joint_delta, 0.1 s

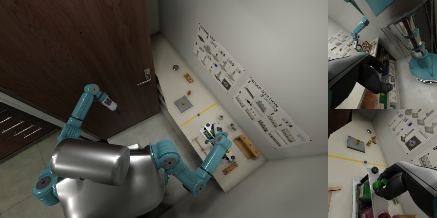R joints -37 14 63 102 58 -59 -32, 120 -604 987, 2 -1 -100, 90 -44 2, 17, tips 15 31 124, 24 65 126, 6 62 125. L joints 57 1 -51 52 79 -98 -94, 431 4 1070, -2 -2 -100, 71 71 -3, 45, tips 16 -17 125, 24 -76 126, 6 -77 126. Torso joints 522. Base. Camera -44 -221 2169, 34 -8 -94, -28 -96 -2

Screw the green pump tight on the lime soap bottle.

R615394522596181464805485t502520494i497487496m500491497 L501499500496500501497499t500500500i500500500m500500500 B500500500
